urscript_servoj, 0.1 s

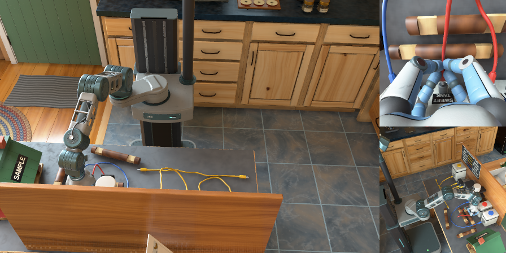R joints 62 -51 51 70 2 63 -55, 596 -246 60, -8 0 -100, 74 67 -6, 5, tips 0 -9 156, 12 0 158, 0 15 155, -16 0 154. Torso joints 591. Base. Camera 1458 169 1401, -68 0 -73, -1 100 1
servoj([1.0866, -0.8851, 0.8934, 1.2233, 0.0266, 1.1056, -0.9652])
rq_move(247)
set_thumb([0.000, -0.009, 0.156])
set_index([0.012, 0.000, 0.158])
set_middle([0.000, 0.015, 0.155])
set_ring([-0.016, 0.000, 0.154])
set_torso([0.591])
set_base([0.000, 0.000, 0.0000])

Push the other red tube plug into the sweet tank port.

servoj([1.0714, -0.8696, 0.9068, 1.2024, 0.0288, 1.1104, -0.9676])
rq_move(255)
set_thumb([0.000, 0.019, 0.135])
set_index([-0.030, 0.000, 0.121])
set_middle([0.000, -0.020, 0.127])
set_ring([0.020, 0.000, 0.127])
set_base([0.000, 0.000, -0.0001])
